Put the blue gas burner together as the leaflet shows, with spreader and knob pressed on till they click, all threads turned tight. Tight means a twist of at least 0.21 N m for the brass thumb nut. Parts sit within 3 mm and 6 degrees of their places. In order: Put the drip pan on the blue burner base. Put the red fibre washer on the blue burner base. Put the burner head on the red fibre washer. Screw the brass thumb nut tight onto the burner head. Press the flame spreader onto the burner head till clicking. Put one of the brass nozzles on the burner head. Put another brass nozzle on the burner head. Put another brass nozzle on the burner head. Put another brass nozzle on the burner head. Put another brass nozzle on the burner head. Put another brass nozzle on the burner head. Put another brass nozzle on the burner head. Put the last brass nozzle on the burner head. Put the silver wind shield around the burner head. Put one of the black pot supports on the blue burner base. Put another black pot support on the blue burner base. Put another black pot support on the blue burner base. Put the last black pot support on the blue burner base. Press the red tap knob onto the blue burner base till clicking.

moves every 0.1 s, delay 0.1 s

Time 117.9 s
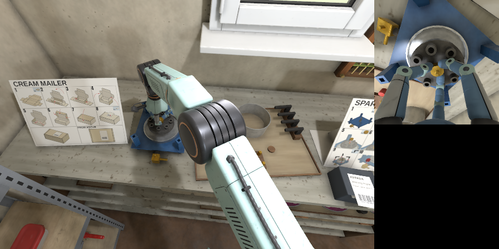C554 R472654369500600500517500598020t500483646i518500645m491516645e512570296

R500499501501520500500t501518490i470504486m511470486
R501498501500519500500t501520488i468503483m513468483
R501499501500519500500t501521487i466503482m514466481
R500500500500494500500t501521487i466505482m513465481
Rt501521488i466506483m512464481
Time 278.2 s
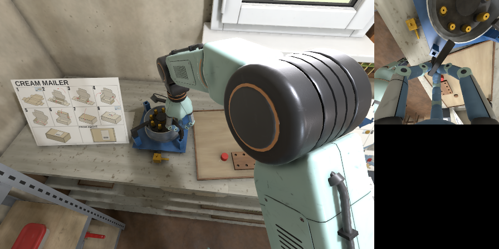C554 R495636346505600494579499561007t500482646i507504643m493504642e526535280

hold
hold
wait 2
R501500500501500502500
R501501500503500504500
R501502500504500504500
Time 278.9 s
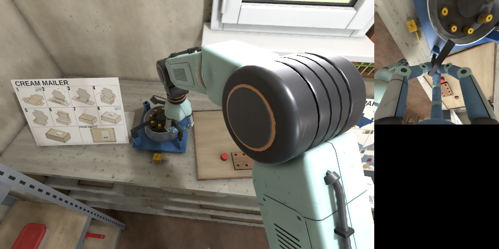C554 R495637346503600496579500562007t500482646i507504643m493504642e527534280

R501504500
R500505500
R500505500
R500504500
R500504500
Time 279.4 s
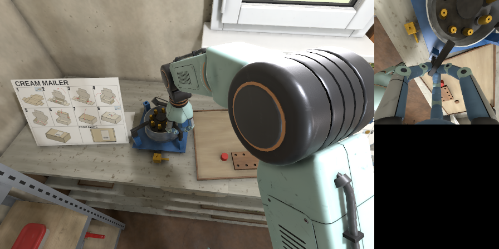C554 R495640345500600498579501562007t500482646i507504643m493504642e527534280

R500505500
R500505500
R500504500
R501504500
R501505500
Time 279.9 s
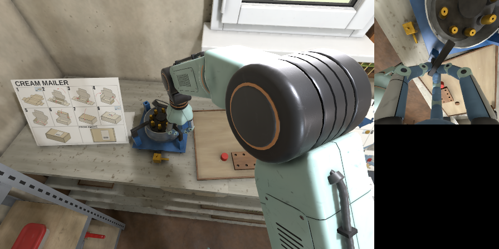C554 R495642346500600498579501562007t500482646i507504643m493504642e527535281

R500505500
R499504500
R500504500
R500503500
hold
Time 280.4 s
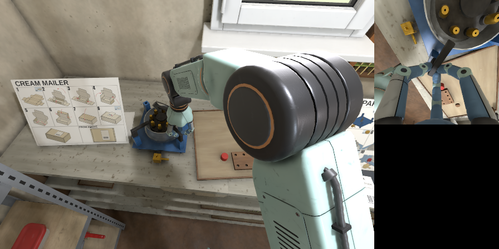C554 R495645346500600499579501562007t500482646i507504643m493504642e527536282

R500501500
hold
hold
R500500500
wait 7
Rt500513493i499495498m500496499
Rt500504499i500498500m500498500
Rt500499500i501501500m499501500
Rt500497500i503501500m497501500
Rt500496499i505502500m496502500
